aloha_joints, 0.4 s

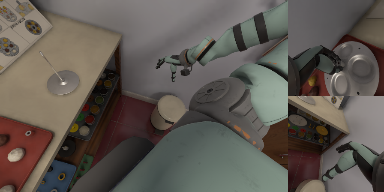R joints 41 135 -77 144 23 -15 98, 303 -408 73, -7 7 -100, 100 -2 -7, 81, tips 13 -10 103, 18 89 104, 3 90 105. L joints 94 54 -111 48 -104 44 -134, 719 414 32, 0 0 -100, -88 -48 0, 9, tips 12 -26 105, 20 -50 106, 5 -45 104. Torso joints 178. Base. Head -43 53. Camera 152 -51 495, 26 -41 -88, -67 -73 14
[1.643, 0.935, -1.934, 0.834, -1.823, 0.769, -2.342, 0.11, 0.012, -0.026, 0.105, 0.020, -0.050, 0.106, 0.005, -0.045, 0.104, 0.717, 2.350, -1.335, 2.513, 0.397, -0.262, 1.715, 1.00, 0.013, -0.010, 0.103, 0.018, 0.089, 0.104, 0.003, 0.090, 0.105, 0.178, 0.000, 0.000, 0.000, -0.751, 0.928]

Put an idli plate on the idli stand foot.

[1.666, 0.954, -1.939, 0.859, -1.827, 0.786, -2.346, 0.00, 0.013, -0.032, 0.103, 0.019, -0.046, 0.104, 0.005, -0.045, 0.104, 0.719, 2.351, -1.338, 2.514, 0.395, -0.261, 1.716, 1.00, 0.013, -0.010, 0.103, 0.018, 0.089, 0.104, 0.003, 0.090, 0.105, 0.178, 0.000, 0.000, 0.000, -0.751, 0.928]
